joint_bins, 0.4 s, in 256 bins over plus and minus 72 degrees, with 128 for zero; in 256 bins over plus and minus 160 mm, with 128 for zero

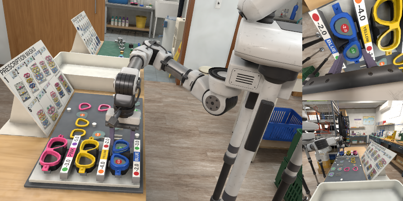R joints 24 104 -82 126 -75 88 -3, 526 251 77, 0 1 -100, 96 27 0, 56. Torso joints 594. Base. Camera 252 901 619, 25 -85 -46, -94 -33 11

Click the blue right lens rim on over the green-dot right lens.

127 125 125 129 124 127 129 108 128 128 128 128
